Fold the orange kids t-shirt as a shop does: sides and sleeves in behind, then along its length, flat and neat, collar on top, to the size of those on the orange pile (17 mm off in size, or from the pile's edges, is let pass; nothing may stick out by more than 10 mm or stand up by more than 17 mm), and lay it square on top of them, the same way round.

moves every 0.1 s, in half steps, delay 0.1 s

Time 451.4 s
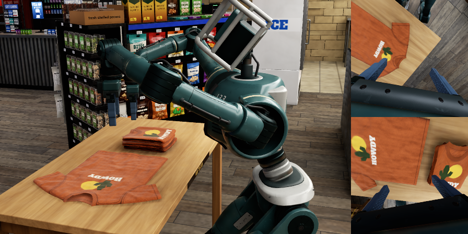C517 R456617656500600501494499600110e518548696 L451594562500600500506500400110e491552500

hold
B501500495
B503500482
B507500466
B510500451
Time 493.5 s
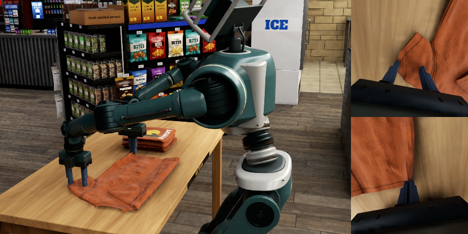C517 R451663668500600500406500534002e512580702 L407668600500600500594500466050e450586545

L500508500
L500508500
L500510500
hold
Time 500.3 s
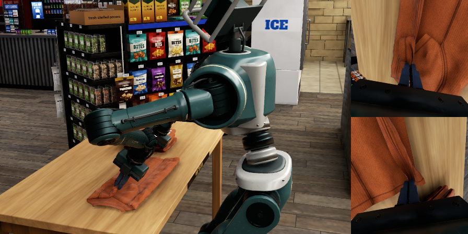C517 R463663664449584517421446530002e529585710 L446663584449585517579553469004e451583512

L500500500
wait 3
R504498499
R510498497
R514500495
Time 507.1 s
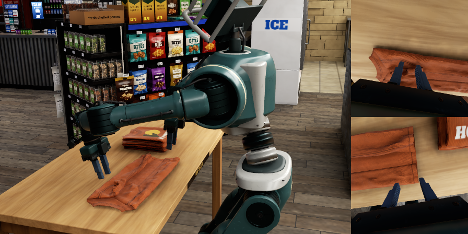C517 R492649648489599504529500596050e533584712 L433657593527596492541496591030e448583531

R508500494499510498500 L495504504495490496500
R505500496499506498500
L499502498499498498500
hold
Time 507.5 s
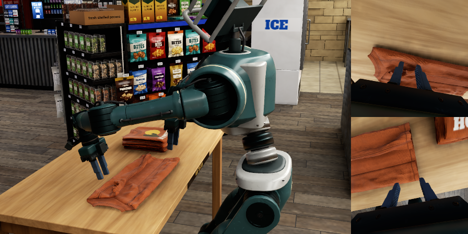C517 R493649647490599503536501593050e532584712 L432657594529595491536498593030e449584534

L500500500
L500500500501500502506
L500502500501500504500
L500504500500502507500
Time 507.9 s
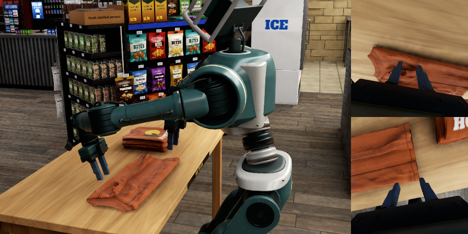C517 R493649647490599503536501593050e532584712 L433658594529595491535498594036e449584534

L500508500502500509500
L499510498503500508500
L500510497504500509500
L502510499504500512500
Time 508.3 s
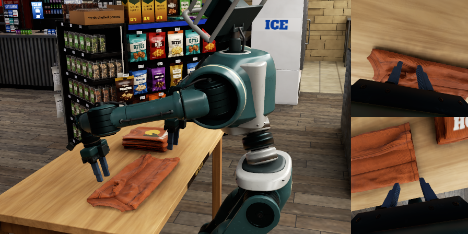C517 R493649647490599503536501593050e532584712 L432659594523597493536499593036e449584532

L502512499504500512500
L503512498504500512500
L505514496502500513500
L506512495502500513500
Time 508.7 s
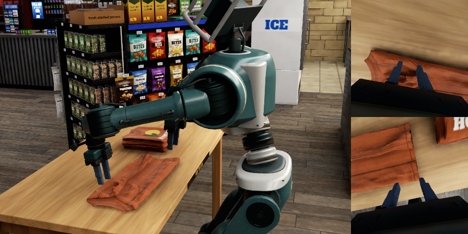C517 R493649647490599503536501593050e532584712 L433662593514599495536499593036e449584529

L509512496505500514500
L512512496505500514500
L517510492503500510500
L520504493503500508500
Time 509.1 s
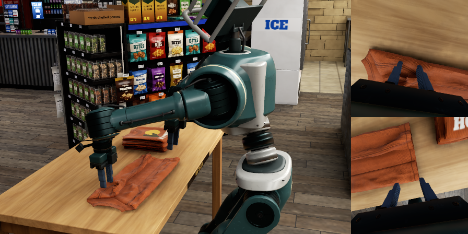C517 R493649647490599503536501593050e532584712 L435665592504600498536500593036e449584524

L523502490502500506500
L526502491
L526500491501500502500
L523500490
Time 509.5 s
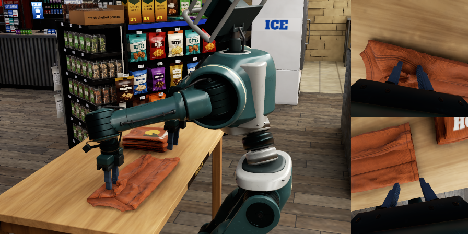C517 R493649647490599503536501593050e532584712 L441665590500600500536500593036e449584521

L523500490
L521500492
L521500492
L521502492
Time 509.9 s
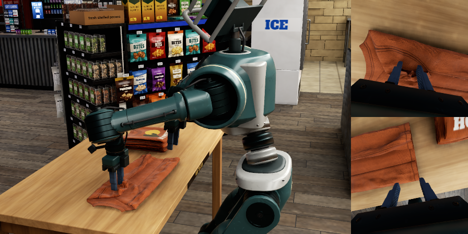C517 R493649647490599503536501593050e532584712 L446665588499600500536500593036e450584518

L520502493
L515500494
L515500494
L514500495
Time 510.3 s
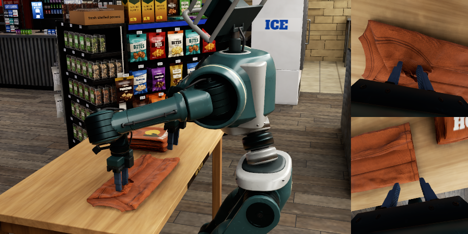C517 R493649647490599503536501593050e532584712 L450665587499600500536500593036e450584516

L512500496
L509500496
hold
hold
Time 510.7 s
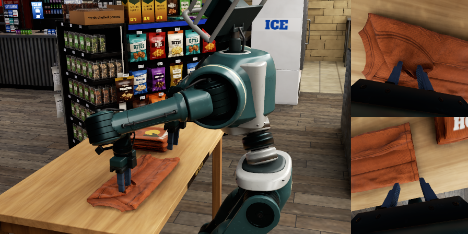C517 R493649647490599503536501593050e532584712 L452665586499600500536500593036e450585515

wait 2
L506500498499500498500
L514500495
L518500494e499494496
L518500491
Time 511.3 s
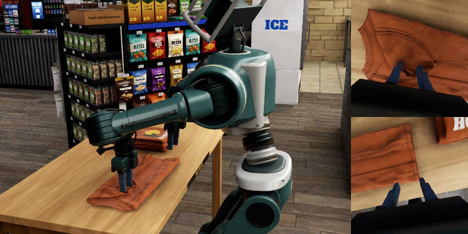C517 R493649647490599503536501593050e532584712 L454665585500600500536500593036e451585515

L521498492
L524500489
L528502487
L530502487
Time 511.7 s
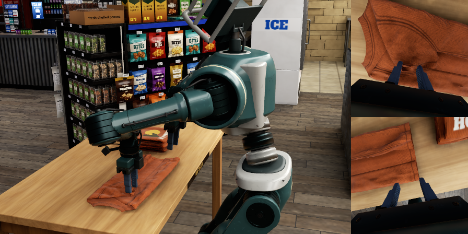C517 R493649647490599503536501593050e532584712 L459665583500600500536500593036e451584513

L533500488
L533498488
L532498486
L533494488
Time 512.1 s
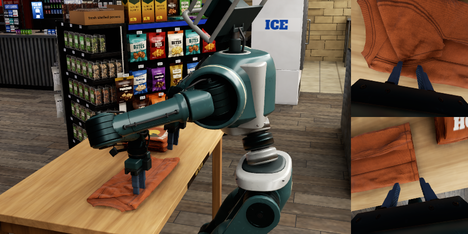C517 R493649647490599503536501593050e532584712 L466665580500600500536500593036e451585511

L527482492
L519470498499500498500
L509462508e493476508
L500460517500500497500
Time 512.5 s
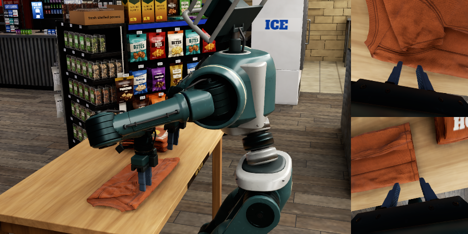C517 R493649647490599503536501593050e532584712 L471660579500600499536500593036e452584510

L498464521
L497470522498500497500
L495476526
L493480528
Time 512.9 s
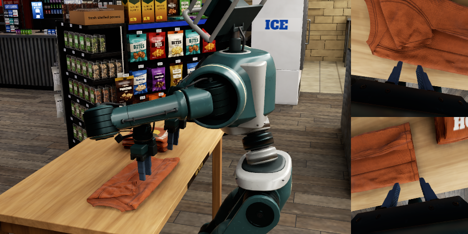C517 R493649647490599503536501593050e532584712 L471653584502600499536500593036e450580513

L492482529500500497500
L491486532
L491488532
L491488532499500498500
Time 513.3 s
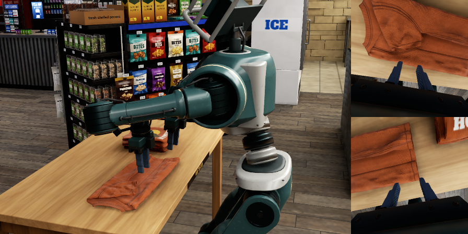C517 R493649647490599503536501593050e532584712 L469649590504600499536500593036e449578519

L490490533
L490492533
L488494531
L490494530
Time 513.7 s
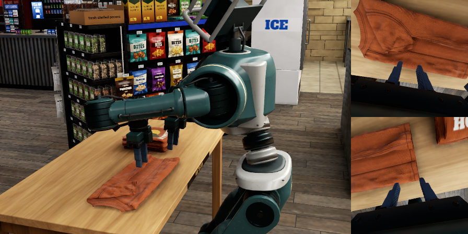C517 R493649647490599503536501593050e532584712 L467647597504600498536500593036e448578526

L492496529
L492498526500500497500
L492500523
L492500519500500500500
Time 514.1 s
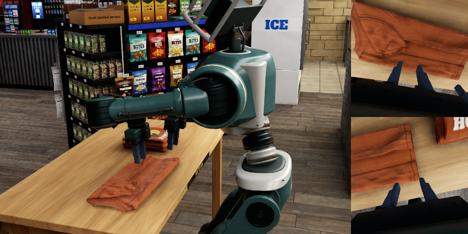C517 R493649647490599503536501593050e532584712 L465646604506600498536500593036e448578532

L496500511
hold
hold
R500502500
R500510500e498510501 L500510500e498504501
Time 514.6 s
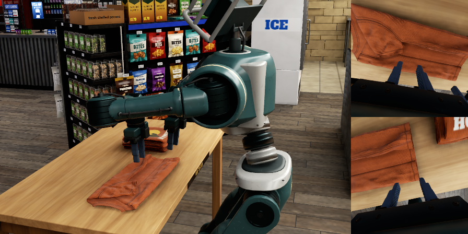C517 R493649647490599503536501593050e532584712 L464646606505600498536500593036e448578534

R500526500e498526501 L500528500e498522501
R500540500e500540500 L500540500e500540500
R500544500e500544500 L500542500e500544500
R500538500e500540500 L500538500e500540500
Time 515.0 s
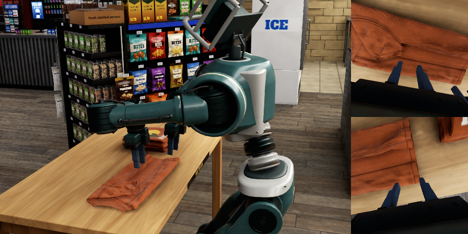C517 R493654648490599503536501593050e532589712 L464652606505600498536500593036e448583534

R500526500e500526500 L500526500e500526500
hold
hold
hold
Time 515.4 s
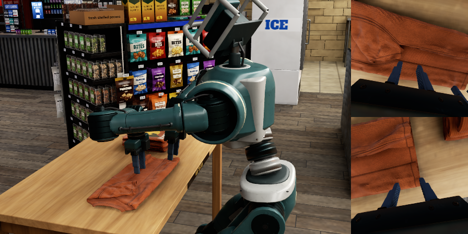C517 R493660648490599503536501593050e532595712 L464657606505600498536500593036e448589534

hold
hold
R500500500500500500510 L502500509500500500506
L502502519500500500510
R499500498 L500502530
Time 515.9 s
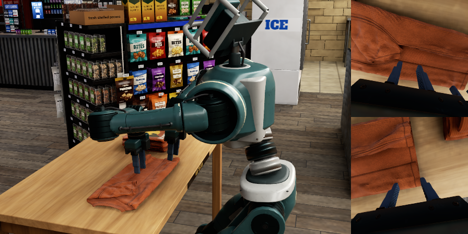C517 R493660647490599503536501593059e532595712 L464657607505600498536500593041e448589535

L499502538500500500505
R500500497500500497500 L501502547
R499500496 L500504553501500502505
R498500497499500498500 L499504561
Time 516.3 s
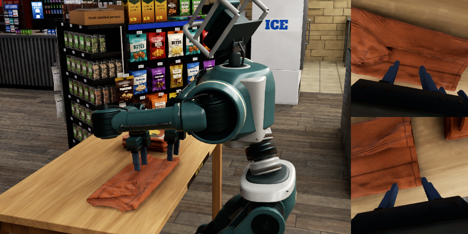C517 R493660647491600503536500593060e532595712 L464658616505600498536500593055e449590543

R498500497498500497500 L499504566501500502504
R499500498499500496500 L499504568
R499500496 L499504568
R499500496499500498500 L499504568
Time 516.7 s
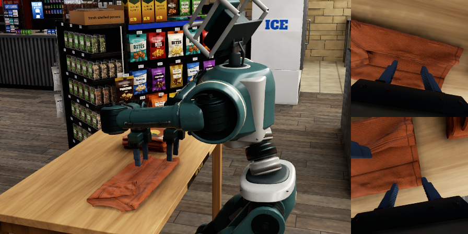C517 R493660646493600502536500593060e530595711 L464659631504600498536500593060e452591556

R499500496499500498500 L501504567
R498500497500500497500 L500504563501500502500
R498500497500500497500 L499504558
R499500498499500498500 L500504550
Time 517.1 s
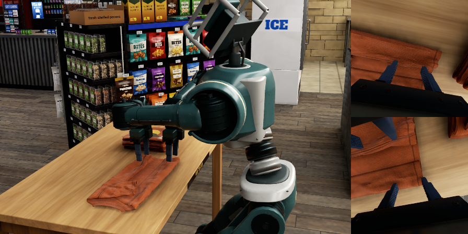C517 R492660645495600502536500593060e529596711 L464660645504600498536500593060e459592571

R499500498499500498500 L500502540501500502500
L498502531
L500502523
hold
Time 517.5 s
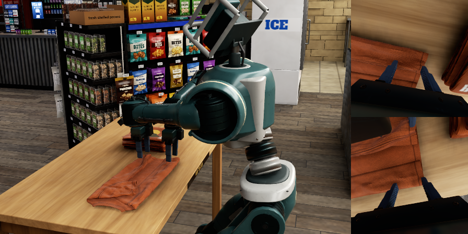C517 R492660645496600502536500593060e528596710 L464661653504600498536500593060e465593580

R502500499 L500500503
hold
hold
R498506501499500498500 L497506500
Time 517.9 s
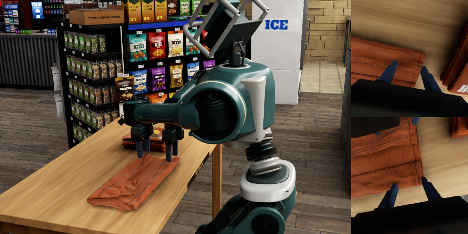C517 R492660645496600502536500593060e528596710 L464661654504600499536500593060e467593581

R498512501 L494512499
R498514501 L496518498
R498514501 L496520498
R498514501 L496518498501500502500
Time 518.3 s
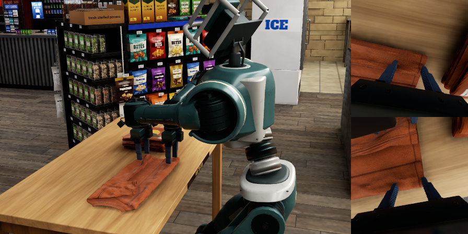C517 R492662645497600501536500593060e528597710 L463663654504600499536500593060e467594581

R498512501 L496514498
hold
R500502500
L500500500
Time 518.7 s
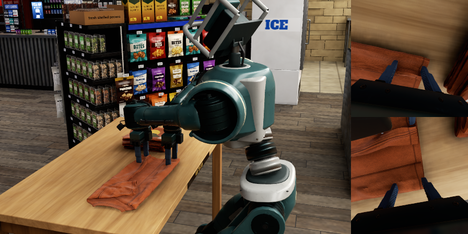C517 R492665645497600501536500593060e528598710 L462666654503600499536500593060e467596581

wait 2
R500502500 L500502500
R500506500 L500506500
R500506500 L500508500
R500506500 L500508500
R500506500 L500506500
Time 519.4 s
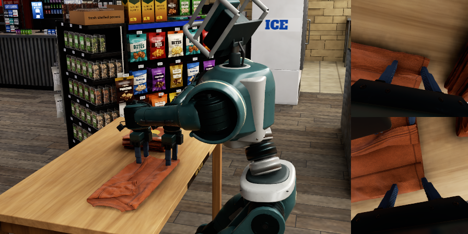C517 R492665645497600501536500593060e528598710 L462667654503600499536500593060e467596581

R500506500 L500506500
R500506500 L500508500
R500506500 L500508500
R500506500 L500508500
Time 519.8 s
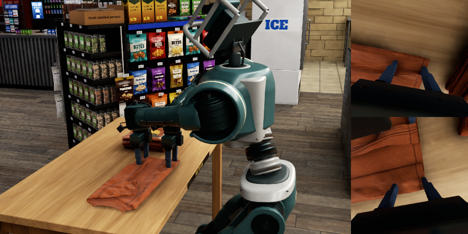C517 R492667645497600501536500593060e528599710 L462668654503600499536500593060e468597581

R498506501
hold
R500506500
hold
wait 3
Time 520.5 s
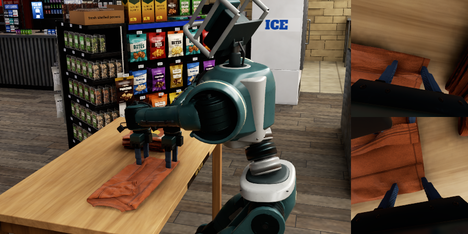C517 R492667645497600502536499593060e528599710 L462668654503600499536500593060e468597581

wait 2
R500506500497500500492 L500506500500502500493
hold
R498506501499502498490 L500508500499500498500
hold
R500506500498500501509
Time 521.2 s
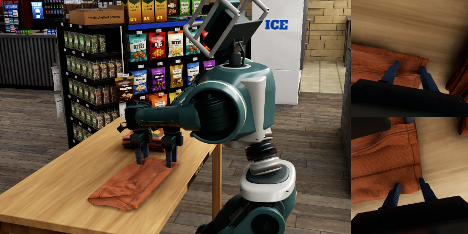C517 R492667646498600502536499593046e528599710 L462668654503600499536500593053e468597582

L500506500500500500500
hold
L500508500500500500503
R500506500500500500494 L500508500500500500495
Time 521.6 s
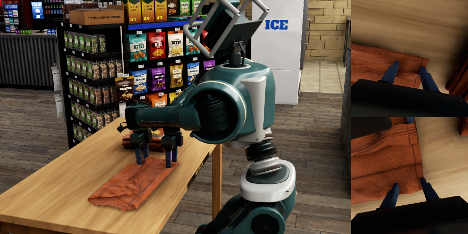C517 R492667645497600501536500593055e528599710 L462668654503600499536500593053e468597582

hold
R500506503499500498493 L499508498500500500490
R498506501497500500500
R500506500498500501496 L500506500499500498497
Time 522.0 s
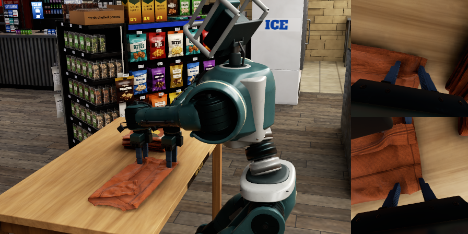C517 R492667645497600502536499593048e528599709 L462668654503600499537500593046e468597581

hold
R500506500499500498494 L500508500500498500495
hold
R500508500498500501495 L502508499500500500494
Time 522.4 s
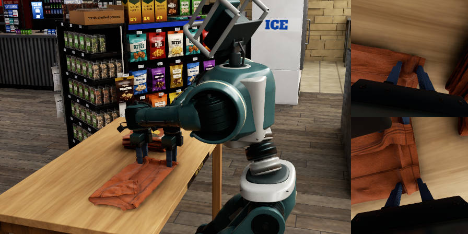C517 R492667645497600502536499593038e528599710 L462668654503600499536500593039e468597582

R500506500
R500506500498500501495 L500508500499500498495
hold
R500506500499500498494 L499508498500500500494
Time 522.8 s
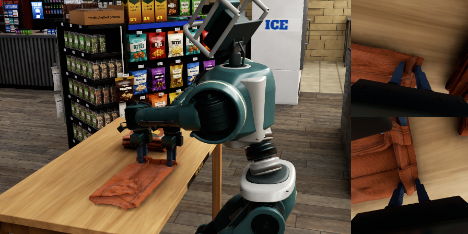C517 R492667645497600501536500593029e528599710 L462668654503600499536500593029e468597581

hold
R500508500500502500495 L499506498500500500495
R500506500
R500506500497500500494 L500508500499500498494
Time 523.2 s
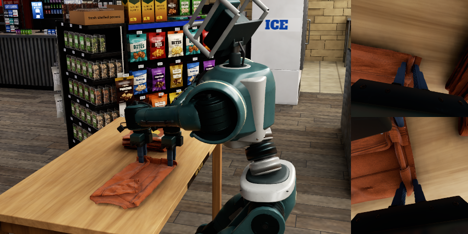C517 R492667645497600501536500593020e528599710 L462668654503600500536499593019e468597581

hold
R500506500500500500493 L500508500500500500493
R500508500500500500493 L500508500500500500493
hold
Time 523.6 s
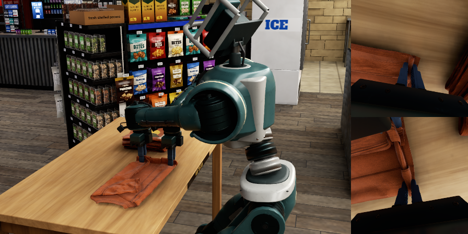C517 R492667645497600501536500593008e528599710 L462668654503600500536499593008e468597581

R501506502
hold
hold
hold
R501508502
hold
hold
hold
R501506502
hold
R501508502
hold
hold
hold
hold
R501506502
hold
R501508502
hold
hold
hold
hold
hold
R501506502
hold
R501508502
hold
hold
hold
hold
hold
R501506502
hold
R501508502
hold
hold
hold
hold
hold
hold
R501506502
hold
R501508502
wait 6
R501502502 L500502500
R501498502 L499498498
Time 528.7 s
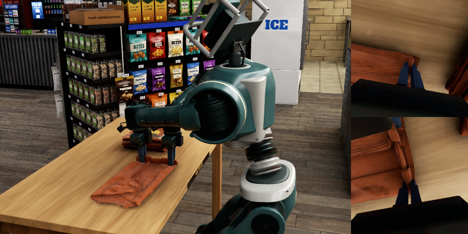C517 R492667645497600501536500593008e529599710 L462668654503600499536499593008e468597581

R501490502 L500490500
R500480500 L502480499
R500472500 L502472499
R498468501 L499466498
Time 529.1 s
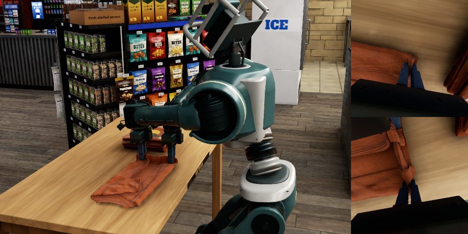C517 R492664645497600501536500593007e529598710 L462665654503600499536500593008e467596581

R500464500 L500462500
R500458500 L500458500
R500454500502500499500 L500456500
R498452501 L500452500
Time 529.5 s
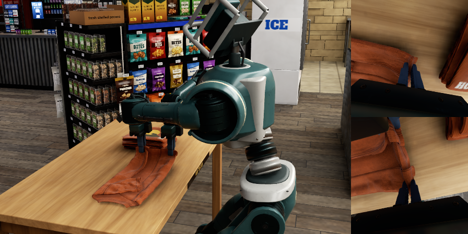C517 R492655645497600501536500593007e529595711 L462656654503600499536499593008e465591580

R500450500 L500450500
R500450500 L500448500497498500500
R499450498 L500448500
R498448501 L500448500500500500500
